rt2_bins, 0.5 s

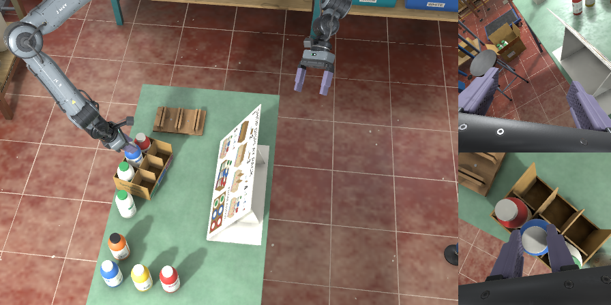R 265 -379 172, -2 44 -90, 100 3 0, 33. L 511 190 423, 60 -58 -55, -80 -37 -48, 94. Base. Camera 1425 -556 1857, -48 24 -84, 46 89 -2

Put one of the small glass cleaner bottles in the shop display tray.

0 128 128 104 128 128 128 255 128 128 128 128 128 128 0 128 128 128
